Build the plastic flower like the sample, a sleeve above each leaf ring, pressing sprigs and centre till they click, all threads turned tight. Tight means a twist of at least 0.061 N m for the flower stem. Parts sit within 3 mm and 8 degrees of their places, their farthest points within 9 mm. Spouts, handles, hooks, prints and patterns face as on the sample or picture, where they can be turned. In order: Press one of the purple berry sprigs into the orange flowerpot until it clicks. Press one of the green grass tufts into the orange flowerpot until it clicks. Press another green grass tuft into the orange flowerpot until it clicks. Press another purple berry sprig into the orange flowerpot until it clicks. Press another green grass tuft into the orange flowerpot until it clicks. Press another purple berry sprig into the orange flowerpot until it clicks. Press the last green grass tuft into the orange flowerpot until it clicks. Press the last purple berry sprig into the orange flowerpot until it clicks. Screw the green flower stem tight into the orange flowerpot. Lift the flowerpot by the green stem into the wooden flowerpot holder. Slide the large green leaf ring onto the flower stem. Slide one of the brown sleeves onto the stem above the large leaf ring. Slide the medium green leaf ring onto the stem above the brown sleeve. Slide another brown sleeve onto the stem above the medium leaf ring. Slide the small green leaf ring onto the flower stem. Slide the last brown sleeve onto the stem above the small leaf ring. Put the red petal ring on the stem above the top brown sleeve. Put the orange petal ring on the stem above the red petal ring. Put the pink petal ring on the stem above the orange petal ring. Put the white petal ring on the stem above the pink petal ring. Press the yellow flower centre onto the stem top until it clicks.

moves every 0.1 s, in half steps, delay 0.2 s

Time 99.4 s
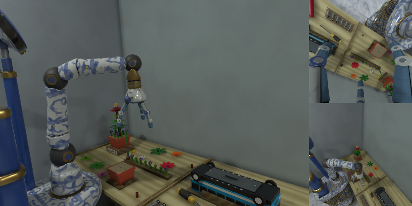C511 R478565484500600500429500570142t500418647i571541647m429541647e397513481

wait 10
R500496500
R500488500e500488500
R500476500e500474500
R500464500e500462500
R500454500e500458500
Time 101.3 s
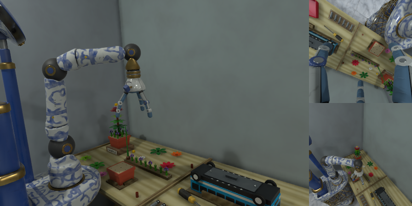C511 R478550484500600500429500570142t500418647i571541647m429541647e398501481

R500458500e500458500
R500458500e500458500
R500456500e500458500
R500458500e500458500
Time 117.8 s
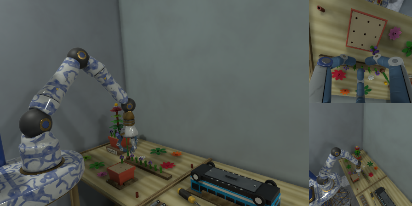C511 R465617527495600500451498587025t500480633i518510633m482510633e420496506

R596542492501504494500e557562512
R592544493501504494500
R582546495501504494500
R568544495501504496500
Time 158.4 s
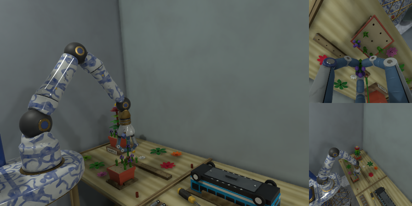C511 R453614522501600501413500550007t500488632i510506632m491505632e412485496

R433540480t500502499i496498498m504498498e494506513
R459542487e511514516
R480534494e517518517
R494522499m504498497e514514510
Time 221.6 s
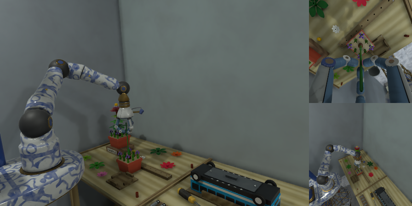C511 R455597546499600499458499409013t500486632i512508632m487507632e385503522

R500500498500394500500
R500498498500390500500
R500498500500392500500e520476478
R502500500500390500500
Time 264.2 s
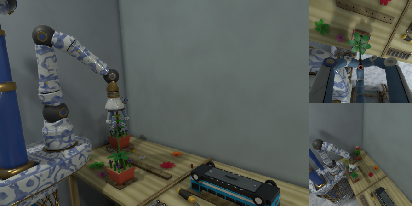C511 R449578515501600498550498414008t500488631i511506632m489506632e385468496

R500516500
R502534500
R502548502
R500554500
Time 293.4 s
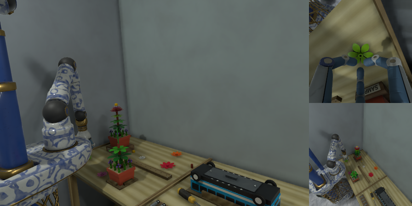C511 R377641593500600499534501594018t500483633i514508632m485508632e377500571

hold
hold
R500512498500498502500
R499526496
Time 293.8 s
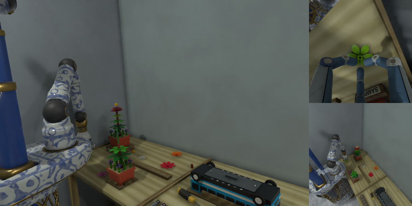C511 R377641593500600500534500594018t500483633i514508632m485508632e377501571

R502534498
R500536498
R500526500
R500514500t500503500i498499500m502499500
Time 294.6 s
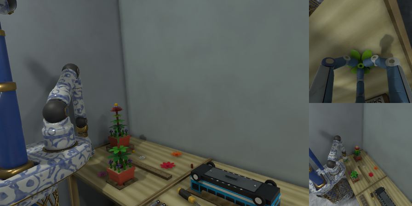C511 R377650593499600500533501594011t500487633i512507632m488507632e379508576

Rt500505496i493496495m507496495
Rt500509493i488493490m512493490
Rt500510492i487492489m513493489
R500490500t500509493
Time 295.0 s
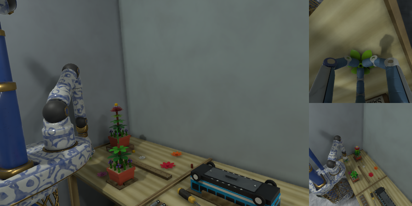C511 R377650593499600500533501594009t500488632i511507632m489506632e379508576

R502476500
R507454495
R516434489500502500500
R531420480500504500500
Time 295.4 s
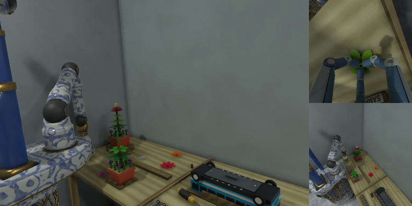C511 R378645593499600500533501594009t500488632i511507632m489506632e379504573

R543414471498506500500
R556414463498508500500
R563420458500508500500
R569424454500510500500e524442420
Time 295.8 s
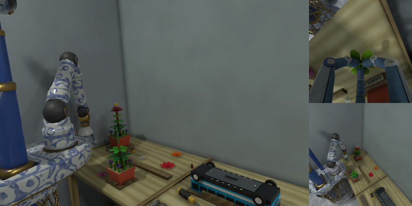C511 R386628587499600500537501593009t500488632i511507632m489506632e385489560

R570426450498510500500e517448419
R569430446498510498500e515454418
R571434444498510498500
R570436442498510500500
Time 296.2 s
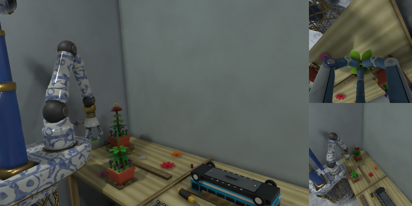C511 R401612577499600500543500590009t500488632i511507632m489506632e390477542

R570438438498510500500
R569440434498512498500
R567442432498512498500
R566444427498512498500
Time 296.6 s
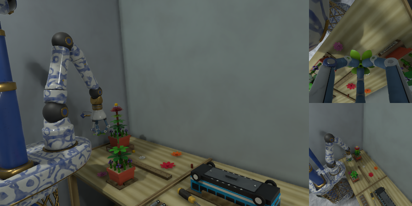C511 R418597562499600500551500586009t500488632i511507632m489506632e390470523

R563446423498510500500
R560446419498510500500
R558450420498512498500
R557452416498512498500
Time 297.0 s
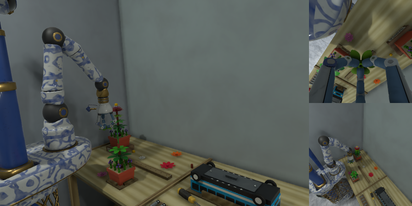C511 R430585546498600501558500582009t500488632i511507632m489506632e387468508

R555454412498512498500
R550458411498512498500
R549464413496510499500
R542474423496510501500
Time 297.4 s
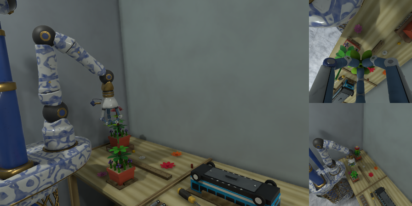C511 R440577530499600501564500577009t500488632i511507632m489506632e382468498

R536484432498508500500
R526498452498506498500
R515508473
R508510490
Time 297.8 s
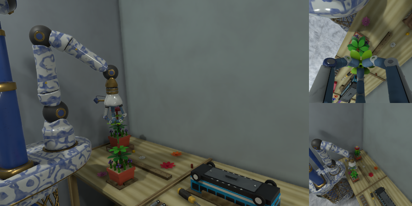C511 R448574516499600501568500573009t500488632i511507632m489506632e382468497

R504508497
hold
hold
R500500502
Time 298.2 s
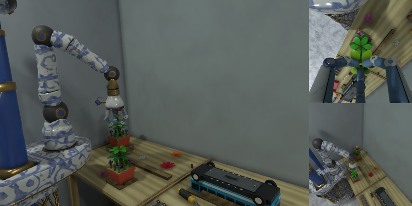C511 R449575515499600500568501573009t500488632i511507632m489506632e383468498

hold
R502500502
hold
hold
hold
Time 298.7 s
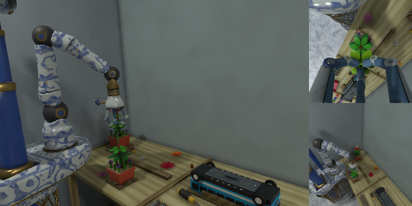C511 R449575515499600500568501573009t500488632i511507632m489506632e384468499

R498506500498502500500
R498514502496502499500
R498514502
R500510500
R500510498
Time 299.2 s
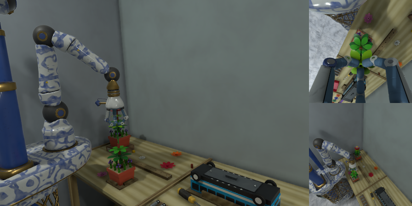C511 R449577515500600498569502572009t500488632i511507632m489506632e385468500

R500510500
hold
hold
hold
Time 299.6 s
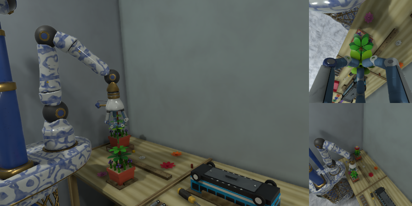C511 R449579515500600498569502572009t500488632i511507632m489506632e386468501

R500514500
R500530500
R502540500
R502546500
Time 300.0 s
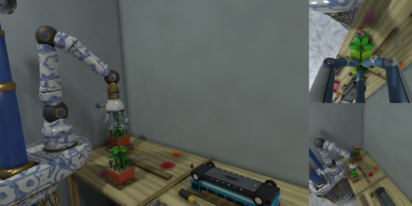C511 R449581515500600498569502572009t500488632i511507632m489506632e388468503

R500548500
R500548500t500507495i490495492m510494492
R500542500t500502499i496498498m504498498
R500534500t500499500i501500500m499500500
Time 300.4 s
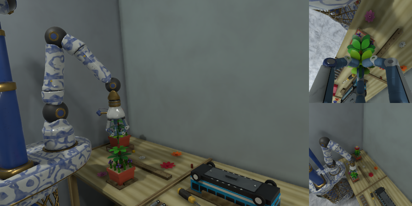C511 R449591515499600498569502572009t500488632i511507632m489506632e396469511

R500520500500502500500t500498500i501501500m499501500
R498512500t500498500i502501500m498501500
Rt500498500i502501500m498501500
Rt500497500i503502500m497502500
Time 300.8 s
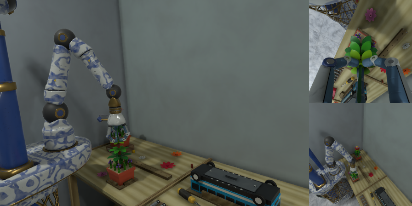C511 R449598515499600498569502572012t500486633i512507632m487507632e400470515

Rt500497500i502501500
Rt500497500i502501500
hold
R500490500
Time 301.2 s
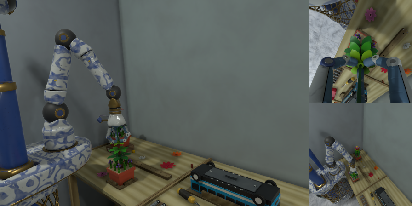C511 R449598515499600498569502572018t500483633i515509632m485509632e400470515

R500476500t500499500
R500458500
R500442500i501500500
R500432502
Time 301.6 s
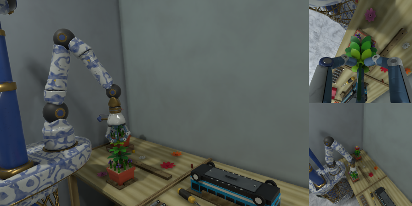C511 R449595515499600498570502572020t500482633i515509632m484509632e396469511

R502432502
R512446500500498500500
R524464499500496500500
R545492500498496498500
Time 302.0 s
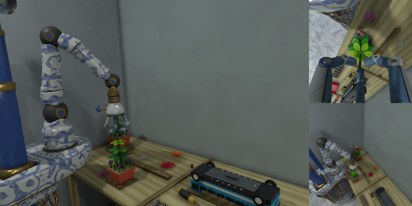C511 R449581515500600498569502572021t500481633i516509632m484509632e387468502

R565516500497494496500
R584534501497492496500
R591544499497492494500
R596550500497490493500
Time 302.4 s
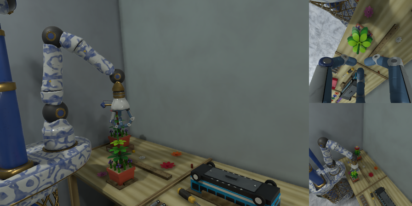C511 R460581515501600497566502575021t500481633i516509632m484509632e397470512

R596552504497490493500
R597556508497490494500
R596558512497490494500e585556543
R593558517499490492500e578558536
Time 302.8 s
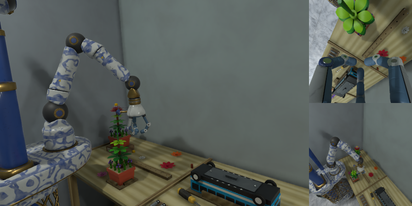C511 R480591516504600494561502579021t500481633i516509632m484509632e417479525

R592558521499490492500
R590560526499492492500
R587562530499492492500
R586562535497490493500
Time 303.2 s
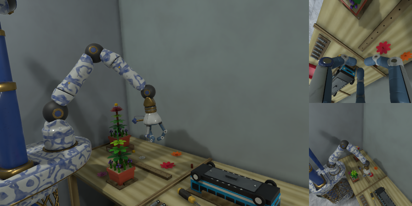C511 R500603520508599493556501583021t500481633i516509632m484509632e434492532

R584562537497490493500
R583564541499490492500
R581566544499490494500
R578564544499492494500
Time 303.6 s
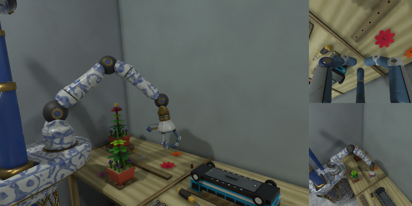C511 R518617528512599491550501587021t500481633i516509632m484509632e447509536

R576566545499492492500
R569564542499492492500
R560560536501494494500
R543548524501496496500
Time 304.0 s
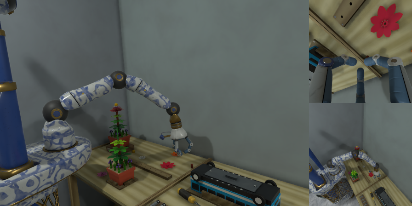C511 R536632538516598490544502590021t500481633i516509632m484509632e456530538

R525536514
R511522506
R505510503
R502504500500498498500
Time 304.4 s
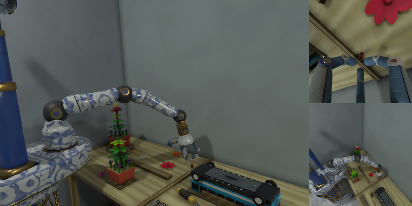C511 R542640541517598491543501590021t500481633i516509632m484509632e459543536

hold
hold
R500498502
hold
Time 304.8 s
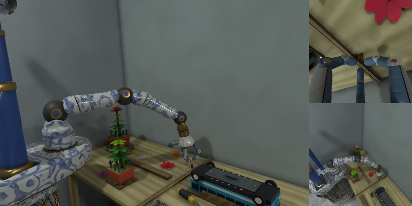C511 R543641541518598491542501591021t500481633i516509632m484509632e459544536

hold
R502512498502500500500
R506524497
R507532497
R506532497
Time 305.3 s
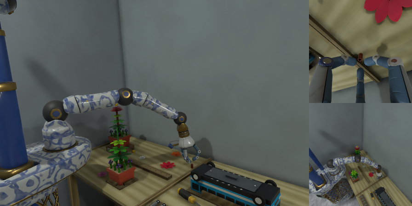C511 R543643541518598492542500591021t500481633i516509632m484509632e460546536

R504524497
R504514497t500503500i498499500m502499500
R502506500t500505500i496498500m504498500
R500504500t500505500
